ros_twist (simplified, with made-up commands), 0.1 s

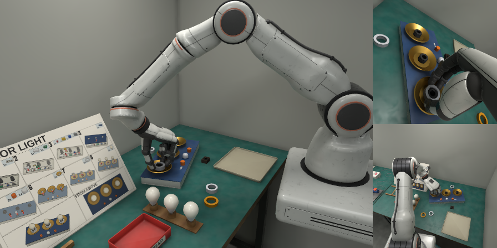R 634 -20 62, 2 -1 -100, -43 -90 0, 32, tips 21 39 177, 34 92 177, 8 94 178, -15 61 79, -31 60 72. Base. Camera 151 775 594, 39 -84 -37, -91 -41 -1

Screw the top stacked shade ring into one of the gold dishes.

twist: {linear: {x: -0.001, y: -0.005, z: -0.008}, angular: {x: -0.02, y: 0.01, z: -1.87}}
gripper: {position: 0.017}
thumb: {thumb_x: 0.000, thumb_y: 0.000, thumb_z: 0.000}
index: {index_x: 0.000, index_y: 0.000, index_z: 0.000}
middle: {middle_x: 0.000, middle_y: 0.000, middle_z: 0.000}
ring: {ring_x: 0.000, ring_y: 0.000, ring_z: 0.000}
little: {little_x: 0.000, little_y: 0.000, little_z: 0.000}
cmd_vel: {linear: {x: 0.000, y: 0.000}, angular: {z: 0.00}}
